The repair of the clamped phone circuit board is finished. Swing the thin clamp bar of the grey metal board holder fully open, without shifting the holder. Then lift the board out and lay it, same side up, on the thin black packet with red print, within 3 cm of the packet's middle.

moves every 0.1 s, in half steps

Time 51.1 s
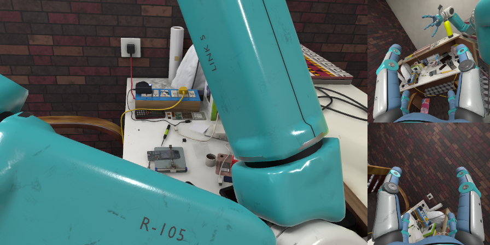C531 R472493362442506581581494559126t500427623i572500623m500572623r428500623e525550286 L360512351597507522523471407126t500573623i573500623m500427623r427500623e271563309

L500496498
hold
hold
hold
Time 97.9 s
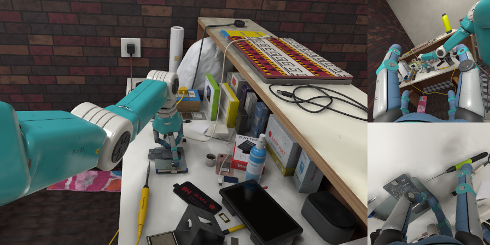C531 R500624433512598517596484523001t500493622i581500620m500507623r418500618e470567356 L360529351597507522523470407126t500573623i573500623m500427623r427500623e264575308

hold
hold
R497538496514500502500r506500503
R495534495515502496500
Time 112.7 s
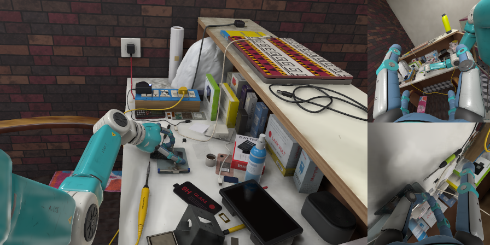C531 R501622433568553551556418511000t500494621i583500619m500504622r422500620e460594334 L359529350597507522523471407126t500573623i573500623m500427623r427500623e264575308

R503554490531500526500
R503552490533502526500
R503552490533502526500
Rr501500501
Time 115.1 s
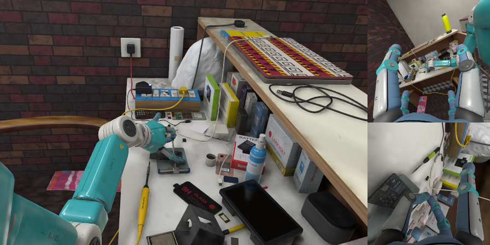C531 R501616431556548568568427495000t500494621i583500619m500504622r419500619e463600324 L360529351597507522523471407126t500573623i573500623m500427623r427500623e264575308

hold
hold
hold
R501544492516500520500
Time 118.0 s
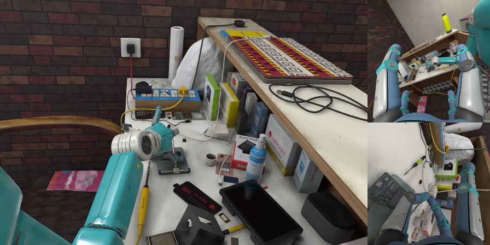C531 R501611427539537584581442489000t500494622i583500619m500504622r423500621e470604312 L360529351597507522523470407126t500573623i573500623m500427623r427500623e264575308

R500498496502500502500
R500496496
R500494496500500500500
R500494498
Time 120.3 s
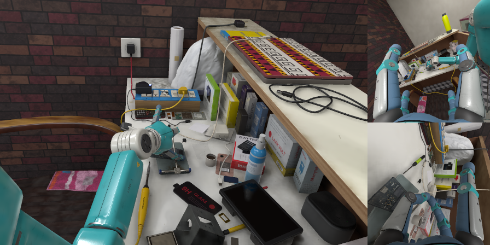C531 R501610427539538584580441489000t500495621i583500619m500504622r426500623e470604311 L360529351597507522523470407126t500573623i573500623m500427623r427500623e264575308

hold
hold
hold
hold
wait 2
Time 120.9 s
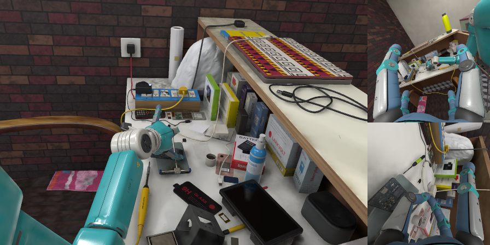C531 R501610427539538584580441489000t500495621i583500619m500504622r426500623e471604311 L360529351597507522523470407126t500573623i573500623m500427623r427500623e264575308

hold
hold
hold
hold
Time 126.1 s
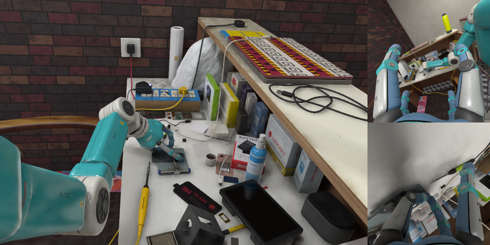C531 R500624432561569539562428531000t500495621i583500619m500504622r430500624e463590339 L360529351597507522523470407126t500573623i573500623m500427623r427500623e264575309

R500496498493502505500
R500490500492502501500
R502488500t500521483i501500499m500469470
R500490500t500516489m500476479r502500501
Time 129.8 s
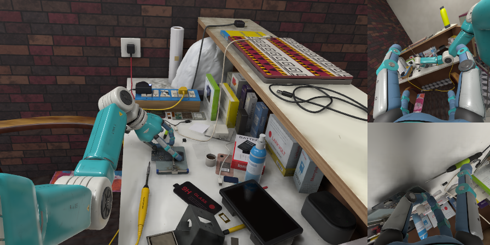C531 R500623433565572525567430527000t500494621i580500620m500505622r425500622e462599349 L360547352597507522523470407126t500573623i573500623m500427623r427500623e262591309

hold
Rt500507496m500487491
R498498498500502502500t500505497m500489493
R498496498500510500500t500504498m500491494
R498496500500520500500t500503498m500493495
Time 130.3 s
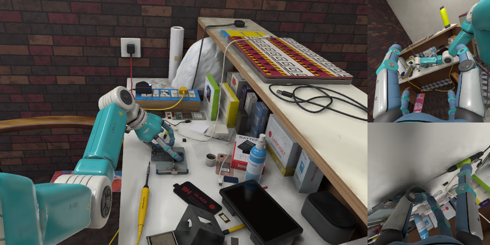C531 R500623433566572522568431525000t500494622i580500620m500505622r425500622e461598350 L360547352597507522523470407126t500573623i573500623m500427623r427500623e262591309

R498494502500522500500t500503499m500494496r499500500
R498494502500522500500i505500497m500493495r498500499
Rt500502499i506500496m500494496r497500499
R500496498502504500500i506500496m500495497r496500498
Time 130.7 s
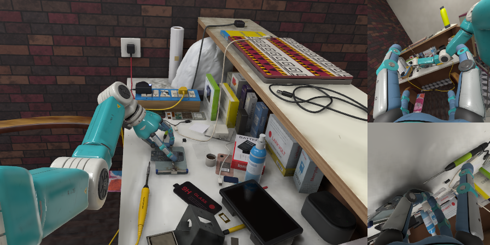C531 R499623433568572512571431515000t500494622i583500619m500506622r424500621e459593354 L360547352597507522523470407126t500573623i573500623m500427623r427500623e262591309

R500496498i505500497r496500498
Ri505500497m500496498r496500498
hold
Rr497500499
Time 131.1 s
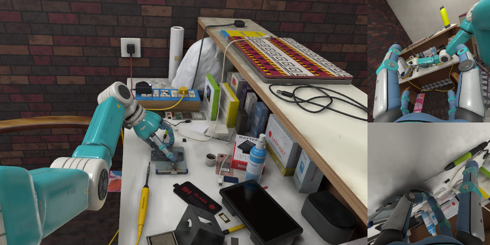C531 R499623433568572513571431514000t500494622i587500616m500506622r419500619e459593354 L360547352597507522523470407126t500573623i573500623m500427623r427500623e262591309

R500496498500502500500i502500498r498500499
R500496498500510500500
R502496500500518498500r499500499
R502498500500522498500t500502499m500496498
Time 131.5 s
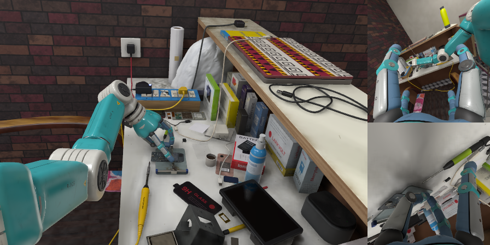C531 R500623433569572506571430508000t500494622i585500617m500505622r417500618e459590357 L360547352597507522523470407126t500573623i573500623m500427623r427500623e262591309

R500498500502522500500t500503499i503500498m500495497r501500500
R500498498502514500500t500502501i511500491m500498501r487500490
hold
Rm500499501
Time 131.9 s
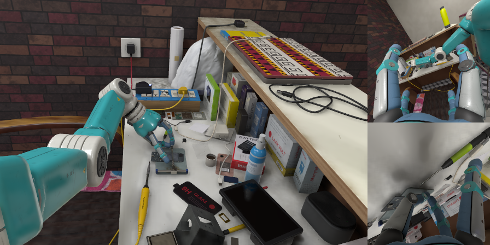C531 R499623433570572501572430501000t500494623i591500613m500505624r407500611e458584360 L360547352597507522523470407126t500573623i573500623m500427623r427500623e262591309

Rt500504498m500494497r496500497
Ri503500497m500494496
R500496496t500500499i503500497m500498498
R503496494t500496500m500503499r499500500
R502496496t500495500i506500495m500505500
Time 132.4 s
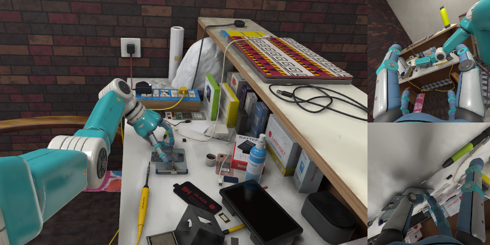C531 R500623433570572501572430501000t500494623i592500613m500505623r405500609e458585360 L360547352597507522523470407126t500573623i573500623m500427623r427500623e262591309

R500496498
hold
Ri502500498
hold
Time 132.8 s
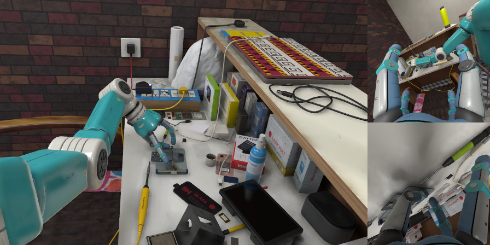C531 R500623433570572501572430501006t500490623i596500608m500510623r404500609e458585359 L360547352597507522523470407126t500573623i573500623m500427623r427500623e262591309

R500498498
R500500498502502502500
R502502498503502504500
R502502498503502504500
R502504496503502504500
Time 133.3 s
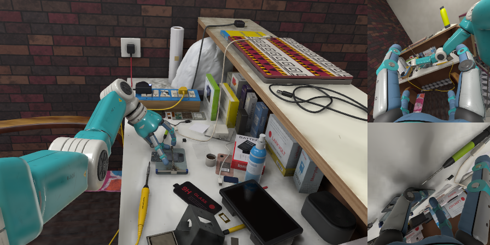C531 R500624432568573501573432499006t500490623i596500608m500510623r404500609e459585359 L360547352597507522523470407126t500573623i573500623m500427623r427500623e262591309

R502502498503502504500
R502502498
Rt500499501
hold
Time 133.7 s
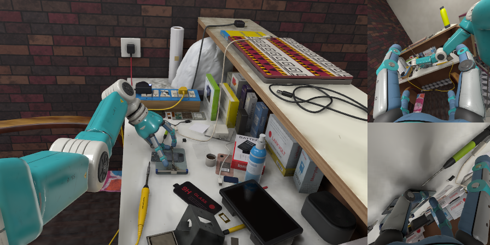C531 R500624432567575502575433498005t500491622i596500608m500510623r404500609e459586359 L360547352597507522523470407126t500573623i573500623m500427623r427500623e262591309

Rt500498502
Rt500497502
hold
Rt500496502
Rt500498501m500495500
R504500499t500499501
R504502499m500495500
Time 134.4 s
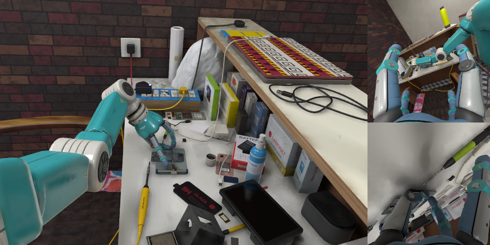C531 R500624432567575502575433498002t500492623i596500608m500507624r404500609e459586359 L360547352597507522523470407126t500573623i573500623m500427623r427500623e262591309

Rt500503498m500494496
Rt500505497i497500502m500492494r501500501
Rt500507497i496500503m500491495r502500502
Rt500506498i496500503
Rt500505498r502500502
hold
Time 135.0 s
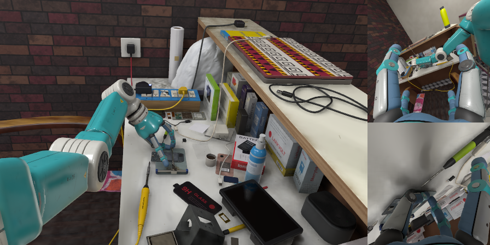C531 R500624432567575502575433498000t500494622i592500611m500506623r406500611e459586359 L360547352597507522523470407126t500573623i573500623m500427623r427500623e262591309

hold
hold
Ri499500501
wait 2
R504498499501502512500t500502499m500496498
R506494499501502524500t500499500i500500499m500499500
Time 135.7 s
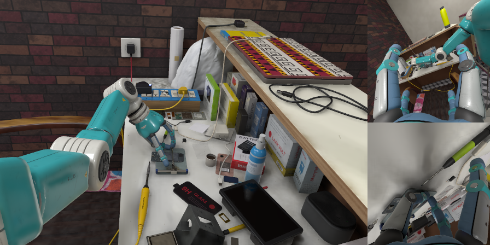C531 R500624432562578502578438497000t500493623i591500612m500506623r406500611e459585359 L360547352597507522523470407126t500573623i573500623m500427623r427500623e262591309

R506496499501500528500t500498500m500502500
R506498499501500528500t500498500i501500499m500503500
R504500499501502528500t500497500m500505500
R504500499501502528500t500497499m500505500
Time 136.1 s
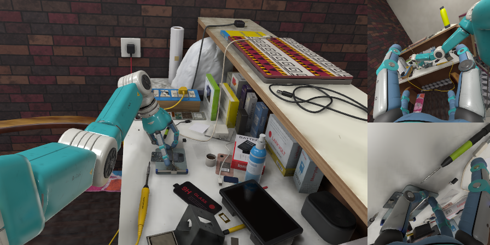C531 R500624433545589502589455496004t500490623i592500611m500508622r406500611e462582360 L360547352597507522523470407126t500573623i573500623m500427623r427500623e262591309

R504502497501500528500t500497500m500506501
R504502497501500526500t500498500
R502502498500500516500t500500501m500504501
R500500498499500506500t500499501m500501501
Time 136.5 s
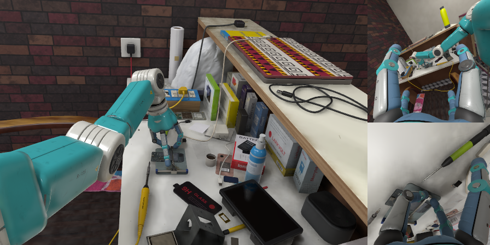C531 R501624432531595502595469496009t500490622i592500611m500513623r406500611e466579361 L360547352597507522523470407126t500573623i573500623m500427623r427500623e262591309

R500500498m500499500
Rt500497501
hold
Rt500496502
Rt500500502i504500497m500496500r497500497
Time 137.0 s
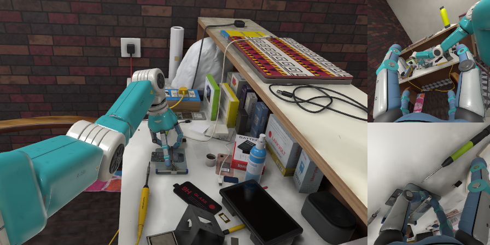C531 R501625432530595502595470496009t500490621i592500611m500513623r406500611e466579362 L360547352597507522523470407126t500573623i573500623m500427623r427500623e262591309

R500500500t500501502m500495500
Rt500502502m500499500
R502502500t500503501m500500499
Rt500503498m500489495r498500498
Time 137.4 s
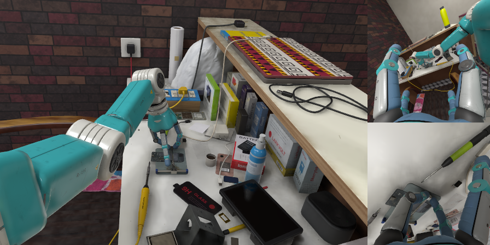C531 R500624432530595502595470496006t500493623i596500609m500512624r406500611e466579362 L360547351597507522523470407126t500573623i573500623m500427623r427500623e262591309

Rt500513491i497500503m500473483r500500499
Rt500521482i495500504m500462468r502500502
Rt500524480m500462464r504500503
Ri495500504r505500504
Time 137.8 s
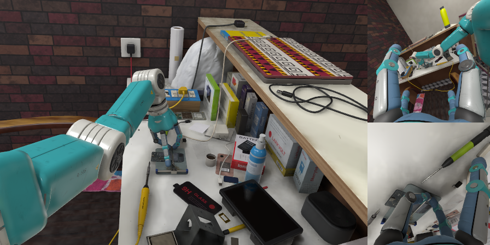C531 R501625433530595502595470496001t500495621i592500612m500510623r409500613e466579362 L360547352597507522523470407126t500573623i573500623m500427623r427500623e262591309

Rt500522482i495500504r505500503
Ri494500504r505500503
Ri494500504
Ri494500504r506500503
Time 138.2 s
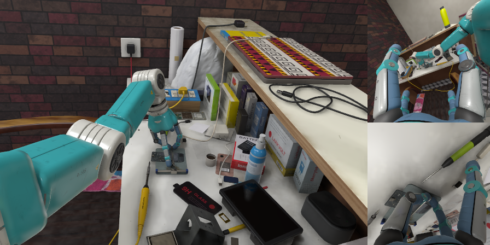C531 R501625433530595502595470496001t500495620i586500616m500510623r415500617e466579362 L360547352597507522523470407126t500573623i573500623m500427623r427500623e262591309

Rt500521483i494500503r506500503
Ri494500503r506500503
Ri495500503m500462464r506500503
Ri495500503
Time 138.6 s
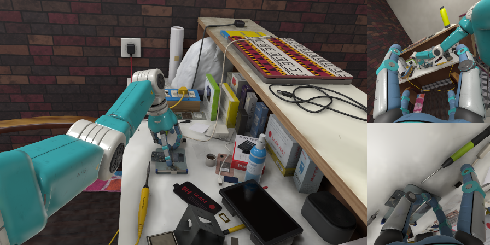C531 R501625433530595502595470496001t500495620i580500620m500510623r422500620e466579362 L360547352597507522523470407126t500573623i573500623m500427623r427500623e262591309

hold
hold
R498500500499500492500
R496504500498498482500
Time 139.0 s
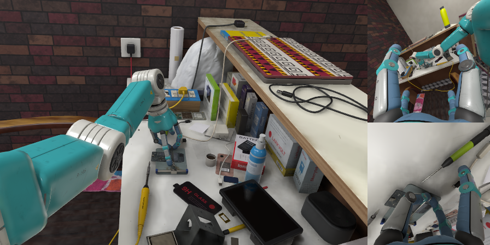C531 R501625433533594501594467496001t500496620i576500622m500510623r424500622e465579362 L360547352597507522523470407126t500573623i573500623m500427623r427500623e262591309

R494506499499498478500
R494508499499500478500
R494510499498500480500t500519485
R494512499498498480500
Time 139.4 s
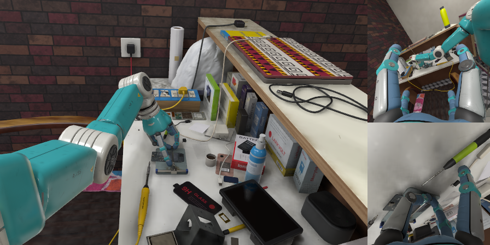C531 R500626433548588500588452498000t500497619i576500622m500511624r424500622e462581361 L360547351597507522523471407126t500573623i573500623m500427623r427500623e262591309

R494514497498498480500t500517487m500460462
R494516497498498480500
hold
Rt500514490m500459460
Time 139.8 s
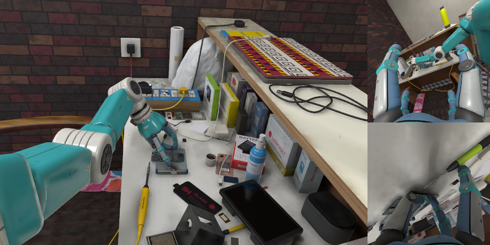C531 R500626433560580499580440500000t500499617i576500622m500512625r423500621e460582361 L360547351597507522523470407126t500573623i573500623m500427623r427500623e262591309

R496512498502500500500
hold
hold
R498514498508500501500t500513491m500459458
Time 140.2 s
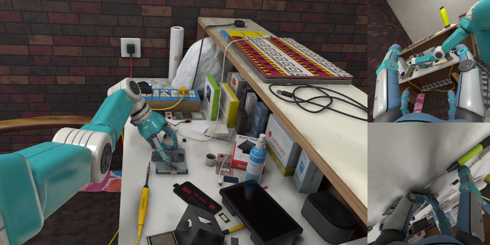C531 R500626433560580499580440500000t500499618i576500622m500512625r423500621e460582361 L360547351597507522523470407126t500573623i573500623m500427623r427500623e262591309

R498518498512500498500
R498522498517500496500
R500526498519500496500t500518485m500460462
R500532496521500497500
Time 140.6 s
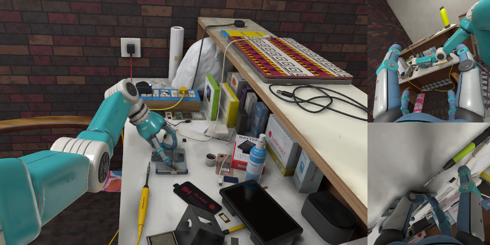C531 R500625433564577505577437495000t500497620i576500622m500507621r421500620e460586359 L360547351597507522523471407126t500573623i573500623m500427623r427500623e262591309

R502540496518500498500t500520483m500466469
R502544496520500498500
R503546494524500499500
R505548495524500503500t500522481m500467467
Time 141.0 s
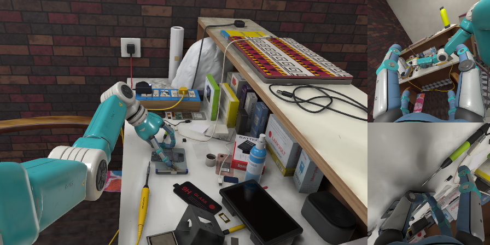C531 R500624433567573508574433493000t500495621i576500622m500505622r420500619e459589357 L360547351597507522523471407126t500573623i573500623m500427623r427500623e262591309

hold
hold
hold
R504546497528500501500
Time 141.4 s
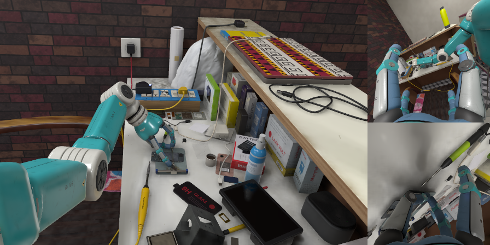C531 R500624433567574507574433494000t500495621i576500622m500505622r420500619e459589357 L360547351597507522523471407126t500573623i573500623m500427623r427500623e262591309

R505544495534502500500
R504544497536502498500
R504546497538502499500
R504548497540500501500
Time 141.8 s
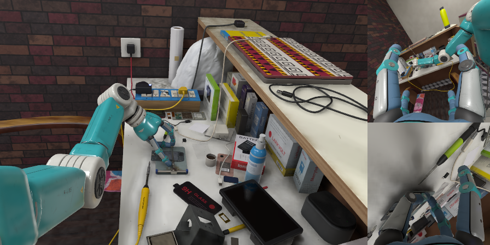C531 R500623432571570512571430488000t500495621i576500622m500505622r420500619e458593355 L360547351597507522523471407126t500573623i573500623m500427623r427500623e262591309

R504550499540500501500r504500502
R503504504500500500500
hold
hold
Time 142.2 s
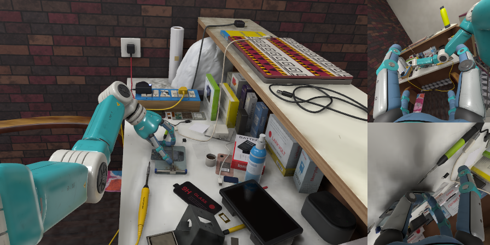C531 R501623433571570508570429492000t500495621i576500622m500505622r421500620e458591356 L361547352597507522523470407126t500573623i573500623m500427623r427500623e262591309

hold
hold
R500500502500500500500
R496500501494502499500
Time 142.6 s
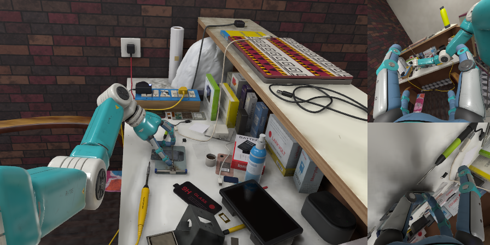C531 R500623433571569511570430489000t500495620i576500622m500505622r421500620e458592355 L360547352597507522523470407126t500573623i573500623m500427623r427500623e262591309

R494498503492502499500
R492496503490502499500
R494498501490502501500t500522482r503500502
R498500500490502501500
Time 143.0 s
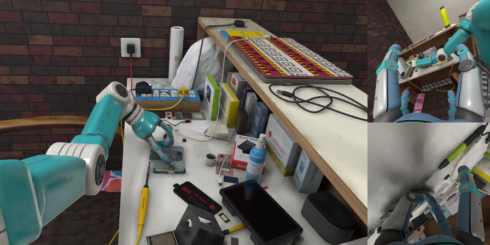C531 R499623434572569505570428494000t500495620i576500622m500505622r423500621e457587358 L360547352597507522523470407126t500573623i573500623m500427623r427500623e262591309

R500500500
hold
hold
hold
hold
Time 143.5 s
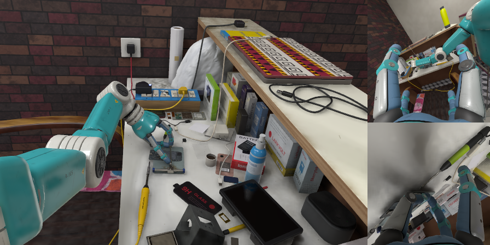C531 R499624434572570503570428495000t500496620i576500622m500505622r424500622e457584360 L360547352597507522523470407126t500573623i573500623m500427623r427500623e262591309

R500502496504500500500
R500508496510500501500
R501512494512502501500
R500514496514500502500
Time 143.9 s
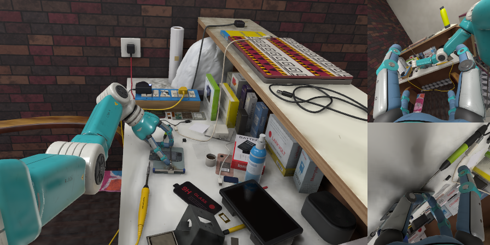C531 R499624433572569506570429491000t500495621i576500622m500505622r423500621e457587358 L360547351597507522523471407126t500573623i573500623m500427623r427500623e262591309

R501522494516500504500
R503530494518500504500
R503538494520502504500
R503546494524502505500
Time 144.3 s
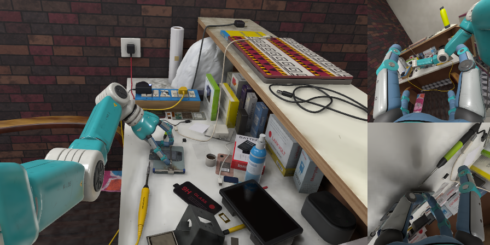C531 R499623433572569509569429488000t500495621i576500622m500505622r423500621e458590357 L360547351597507522523471407126t500573623i573500623m500427623r427500623e262591309

hold
hold
hold
hold
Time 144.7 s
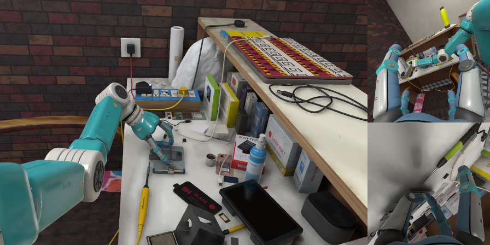C531 R499623433572569509570429489000t500495621i576500622m500505622r423500621e458590357 L360547351597507522523471407126t500573623i573500623m500427623r427500623e262591309

hold
R503548494522502499500
R502550496521502495500
R504550497519502492500
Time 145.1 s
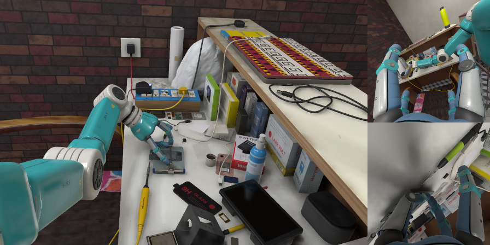C531 R499623433575566508566426489000t500495621i576500622m500505622r423500621e457589357 L360547351597507522523471407126t500573623i573500623m500427623r427500623e262591309

R504550497519502490500
R504546497523502491500
R504542497527502493500
R505542495527504493500
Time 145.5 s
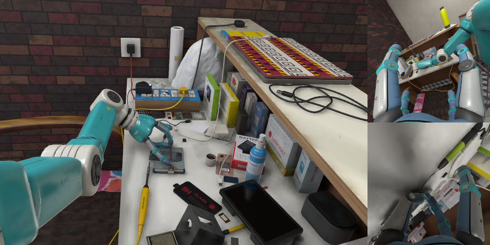C531 R499623433581559507559420488000t500495621i576500622m500505622r422500621e456588358 L360547351597507522523471407126t500573623i573500623m500427623r427500623e262591309

R505542495527504491500
R505540495527504491500
R505540495527504491500
R505538495527504491500
